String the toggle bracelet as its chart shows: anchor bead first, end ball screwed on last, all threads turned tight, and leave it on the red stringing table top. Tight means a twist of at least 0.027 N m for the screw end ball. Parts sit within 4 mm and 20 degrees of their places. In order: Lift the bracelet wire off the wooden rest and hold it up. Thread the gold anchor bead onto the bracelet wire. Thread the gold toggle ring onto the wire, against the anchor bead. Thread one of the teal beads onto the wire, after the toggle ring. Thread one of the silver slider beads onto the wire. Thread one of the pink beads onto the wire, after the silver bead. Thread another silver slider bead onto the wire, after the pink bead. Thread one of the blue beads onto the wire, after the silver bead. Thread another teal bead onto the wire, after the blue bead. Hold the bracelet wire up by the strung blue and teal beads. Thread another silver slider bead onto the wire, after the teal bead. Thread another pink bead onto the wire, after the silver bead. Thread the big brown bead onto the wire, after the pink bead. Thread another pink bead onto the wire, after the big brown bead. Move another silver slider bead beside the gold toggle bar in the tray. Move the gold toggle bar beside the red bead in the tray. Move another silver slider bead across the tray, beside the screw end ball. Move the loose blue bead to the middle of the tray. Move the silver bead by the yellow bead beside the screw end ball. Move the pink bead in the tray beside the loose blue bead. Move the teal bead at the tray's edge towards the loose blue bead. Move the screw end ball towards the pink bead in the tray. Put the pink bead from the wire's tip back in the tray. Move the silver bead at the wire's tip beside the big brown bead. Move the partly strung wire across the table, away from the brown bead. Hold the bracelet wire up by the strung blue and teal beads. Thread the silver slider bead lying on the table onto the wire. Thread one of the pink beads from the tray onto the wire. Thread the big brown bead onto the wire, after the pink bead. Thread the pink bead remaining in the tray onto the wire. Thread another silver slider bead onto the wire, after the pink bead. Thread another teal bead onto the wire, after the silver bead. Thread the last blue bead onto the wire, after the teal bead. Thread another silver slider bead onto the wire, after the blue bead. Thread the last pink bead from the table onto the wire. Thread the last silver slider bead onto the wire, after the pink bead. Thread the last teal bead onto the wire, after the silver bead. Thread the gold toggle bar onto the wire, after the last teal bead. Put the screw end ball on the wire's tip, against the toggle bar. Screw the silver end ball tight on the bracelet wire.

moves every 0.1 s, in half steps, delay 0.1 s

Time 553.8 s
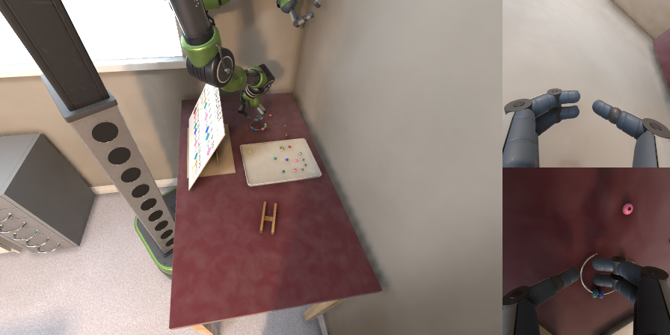C550 R505679474517598503596484476016t500483629i512516630m488516630e472578404 L554564473573512432463590476016t500517629i512484630m488484630e441560485

R497498492505422493500
R497496492504422495500
R495496491504424495500
R497494492506424496500
R497494492506424496500
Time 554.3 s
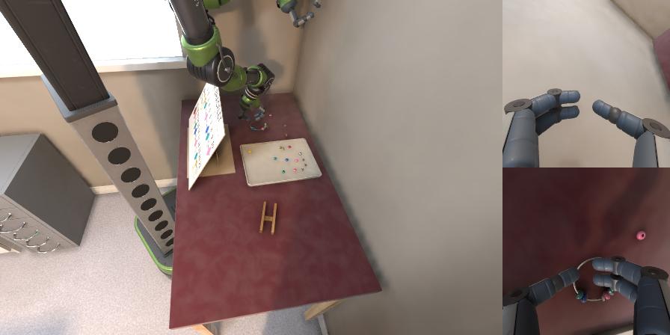C550 R505678473516597515595480526016t500483629i512516630m488516630e472577405 L554564473573512432463590476016t500517629i512484630m488484630e441560485

R497494492506422496500
R499494493503422497500
R498494495502422496500
R499494497502422496500
R497494497500422496500
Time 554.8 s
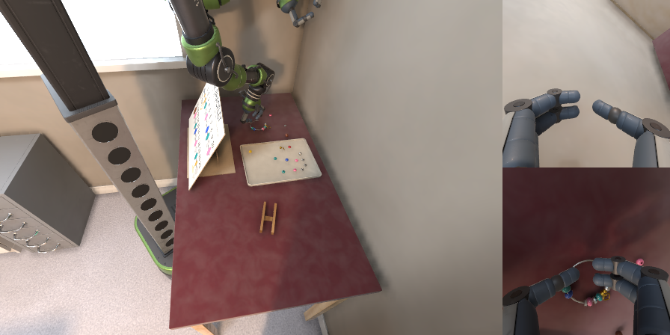C550 R505677472508596525569476568016t500483629i512516630m488516630e473577405 L554564473573512432463590476016t500517629i512484630m488484630e441560485

R499492497500422496500
R498492499498422495500
R499492502496424494500
R498494504494424493500
R500494504490424492500
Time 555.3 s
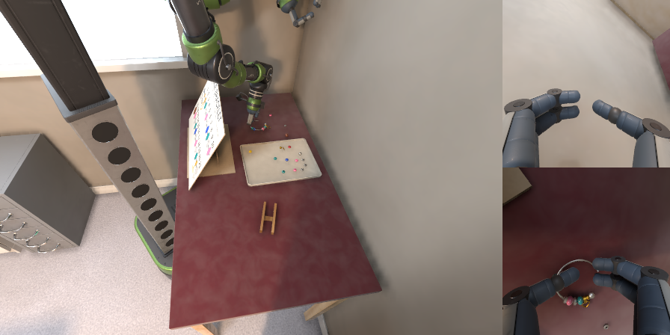C550 R504676472497596526526475593016t500483629i512516630m488516630e473577408 L554564473573512432463590476016t500517629i512484630m488484630e441560485

R498494506489424489500
R498494506488424488500
R498496506486424488500
R500496506485426485500
R498498506481426483500
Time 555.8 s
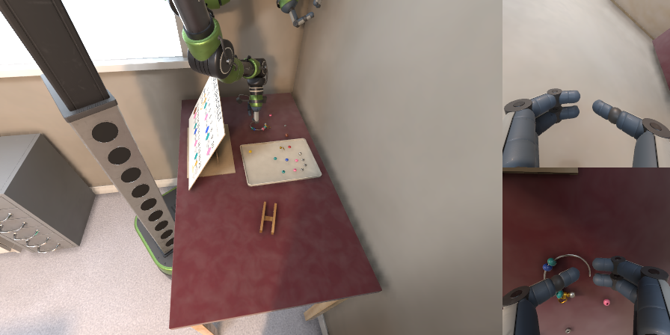C550 R504676473492598517476482595016t500483629i512516630m488516630e472575412 L554564473573512432463590476016t500517629i512484630m488484630e441560485

R498500506480430481500
R498502506482440482500
R498502504485454485500
R497500501491470490500
hold
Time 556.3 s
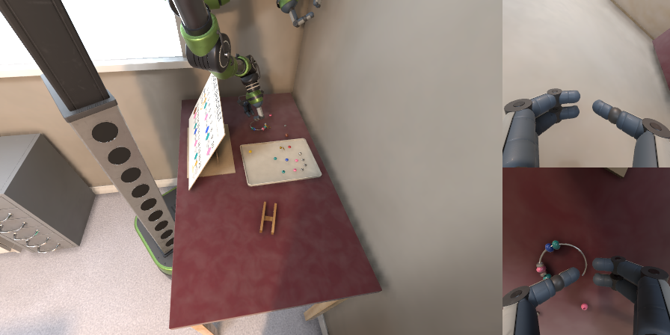C550 R505676474498600502437497577016t500483629i512516630m488516630e470574417 L554564473573512432463590476016t500517629i512484630m488484630e441561485

hold
hold
hold
R498514499500502500500
R498528499
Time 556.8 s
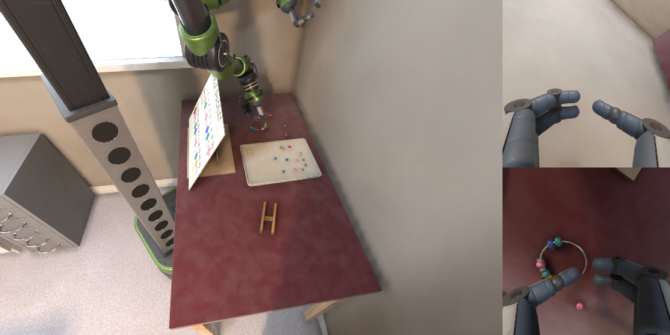C550 R505676474500600500431500573016t500483629i512516630m488516630e469574417 L554564473573512432463590476016t500517629i512484630m488484630e441561485

R498536499
R500534500500502500500
R499526497
R499516497
R499508497
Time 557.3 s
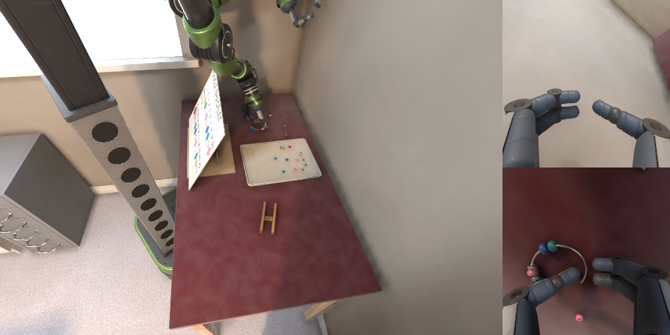C550 R505682474500600500432500574016t500483629i512516630m488516630e471570424 L554564473573512432463590476016t500517629i512484630m488484630e441560485

hold
hold
Rt500503501i500496500m500496500
Rt500504501i500495500m500495500
hold
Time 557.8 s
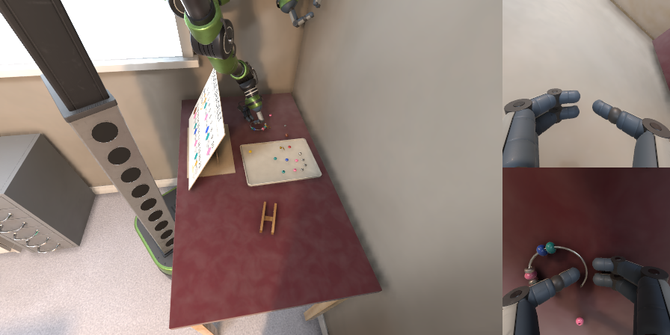C550 R505683474500600500432500574016t500483629i512516630m488516630e472569426 L553564473573512432463590476016t500517629i512484630m488484630e441560485

Rt500504501i500495500m500495500
Rt500504501i500495500m500495500
Rt500504501i500495500m500495500
Rt500504501i500495500m500495500
Rt500504501i500496500
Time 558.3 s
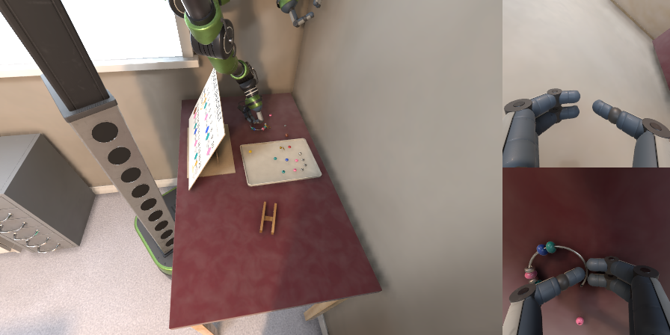C550 R505683474500600500432500574001t500490629i512508630m488508630e472569426 L554564473573512432463590476016t500517629i512484630m488484630e441560485

Rt500501500i500499500m500499500
Rt500503498i500497498m500497498
Rt500506495i500495496m500494496
Rt500508495i500493496m500493496
Rm500493496
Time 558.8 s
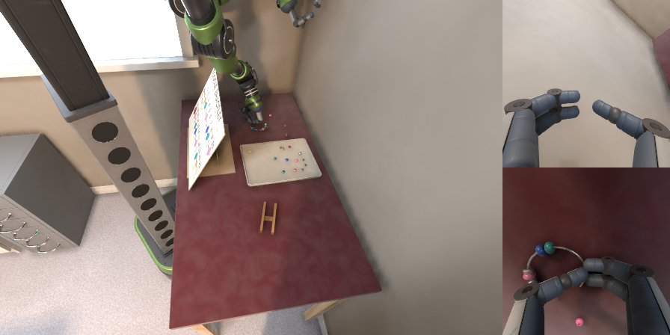C550 R505683474500600500432500574000t500494628i512505630m488505630e472569426 L554564473573512432463590476016t500517629i512484630m488484630e441561485

hold
Rt500504498i500495497m500495497
Rt500502500i500498499m500497499
Rt500501500i500499499m500498499
hold
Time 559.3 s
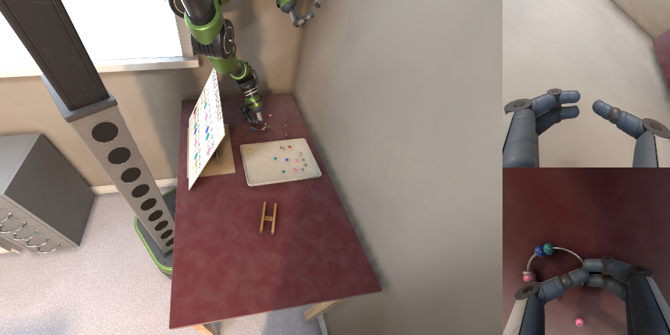C550 R505683474500600500432500574000t500495627i512504630m488504630e472569426 L553564473573512432463590476016t500517629i512484630m488484630e440561485

Ri500498499
hold
R499496497501500503500
R499494497504500506500
R499486497512502514500
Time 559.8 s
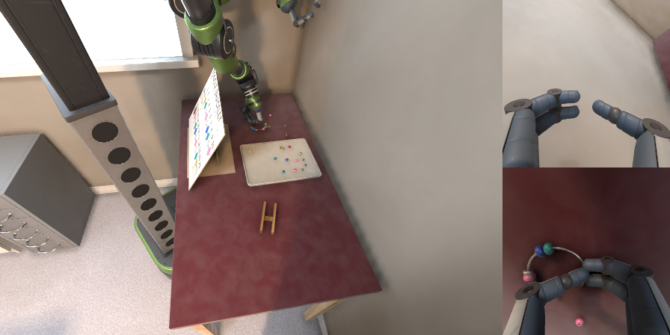C550 R505683474500600500432500574000t500495628i512505630m488504630e472569426 L553564473573512432463590476016t500517629i512484630m488484630e441561485

R500478496521502522500
R502472494527502529500
R503468493533500531500
R506468492535500532500
R508470492534502533500
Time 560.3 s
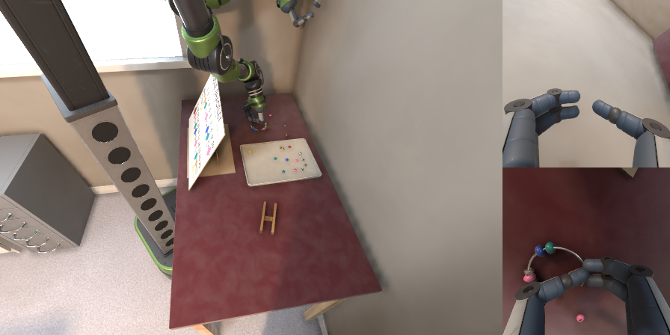C550 R505680474487598512434482573000t500495628i512505630m488504630e471575413 L553564473573512432463590476016t500517629i512484630m488484630e440561485

R508472490534502533500
R510472491534502533500
R511472489534500533500
R511474489534500533500
R512474488534502533500
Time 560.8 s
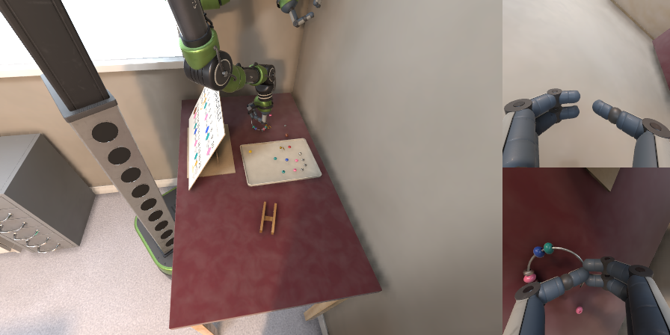C550 R506674472466588533442453567000t500495628i512505630m488504630e471579401 L554564473573512432463590476016t500517629i512484630m488484630e441560485

R514476486534502533500
R515476485533502535500
R517476485533502535500
R518476483533502535500
R518478482534502533500
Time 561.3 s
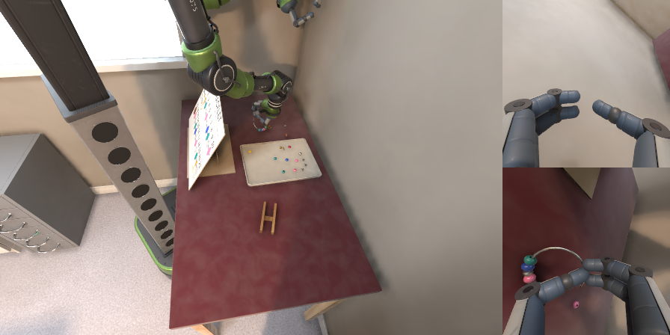C550 R508670471448569551457428554000t500495628i512505630m488504630e475579398 L554564473573512432463590476016t500517629i512484630m488484630e441560485

R518478482532502533500
R518478482532502533500
R517470485530502536500
R515456489528502537500
R509430499520500536500
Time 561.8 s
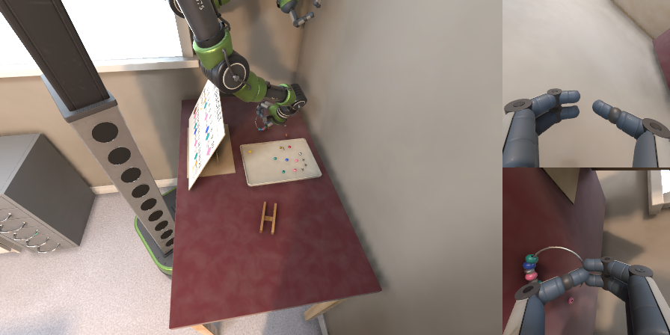C550 R511665468436543564476410537000t500495628i512505630m488504630e484576398 L554564473573512432463590476016t500517629i512484630m488484630e441561485

R499404513508498534500
R487384525499496528500
R482374534493494523500t500503499i500497498m500496498
R478386532491492516500
R480406527491492511500
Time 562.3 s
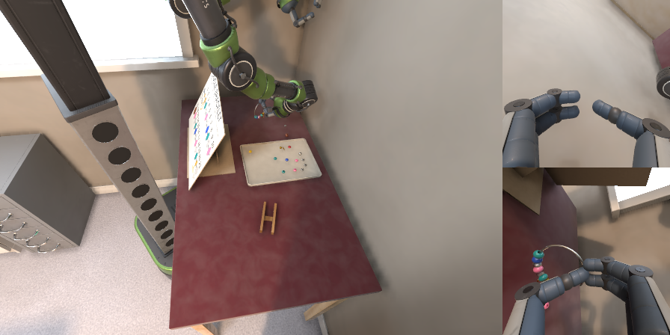C550 R512648470429525566496405531000t500495628i512505630m488504630e486575399 L554564473573512432463590476016t500517629i512484630m488484630e440561485

R486438518t500502499m500497498
R489464511t500501500i500498499
R494484504
hold
hold
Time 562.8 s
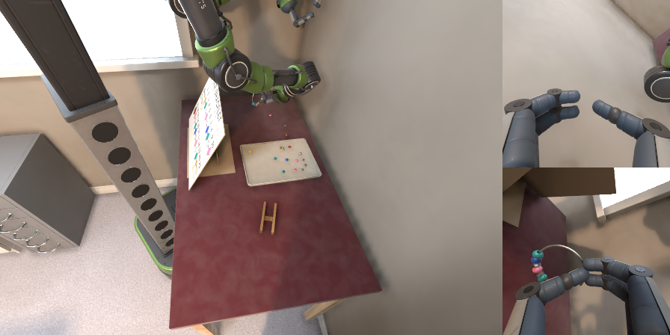C550 R510636474425524562499406535000t500495628i512505631m488504631e484576399 L554564473573512432463590476016t500517629i512484630m488484630e441560485

L496498498
hold
hold
hold
hold
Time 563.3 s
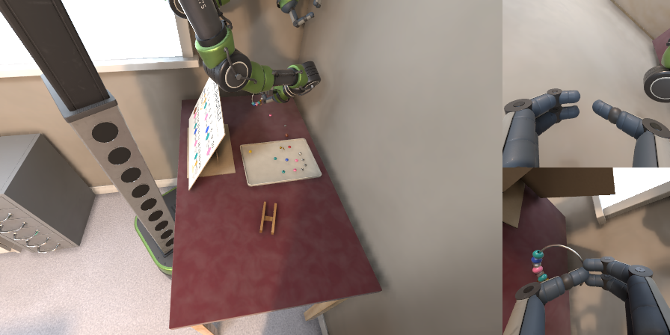C550 R510635474425523562499406534000t500495628i512505631m488504631e484576399 L554564473573512432463590476016t500517629i512484630m488484630e441561485

B500500498
B498499492
B496497483
B494494473
B492493464
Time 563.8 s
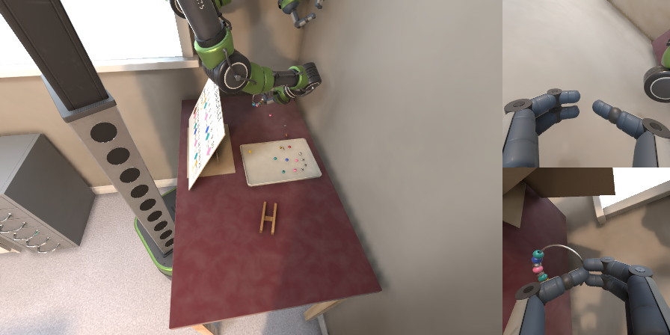C550 R511636471427524564500406535000t500495628i512505631m488504631e483576396 L555564470571512431462590477016t500517629i512484630m488484630e442561483

B489491455
B487490446
B485488439
B483488432
B482487426
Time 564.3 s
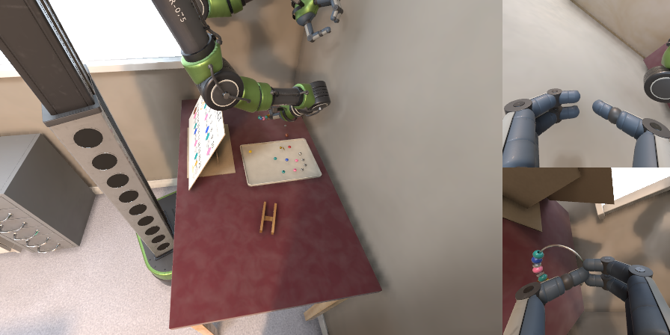C550 R518636445438523575506406534000t500495628i512505631m488504631e478576376 L561564436559512420459590484016t500517629i512484630m488484630e452561469

B481486421
B480485417
B479485415
B479485413
B479485413
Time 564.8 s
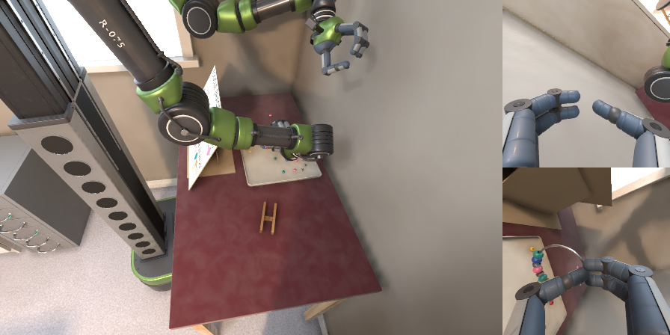C550 R520636401462523589515406531000t500495628i512505631m488504631e463576346 L559564380534512407456590496016t500517629i512484630m488484630e464561442

B480485414
B480485416
B481485419
B481486424
B483487429
